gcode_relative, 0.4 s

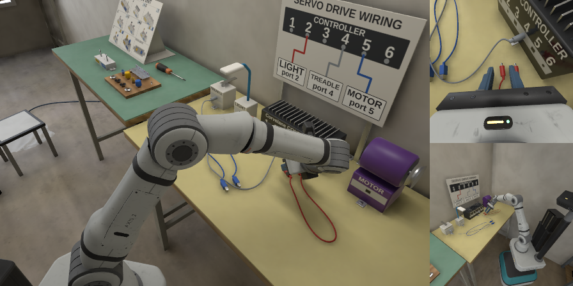R 450 -435 51, 59 32 -74, 48 -88 1, 32. Base. Camera -245 -354 681, 76 17 -63, 20 -98 -1

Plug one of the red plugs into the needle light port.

G91 G1 X1.6 Y0.5 Z-7.3 A0.0 B-0.1 C0.6 S25.3
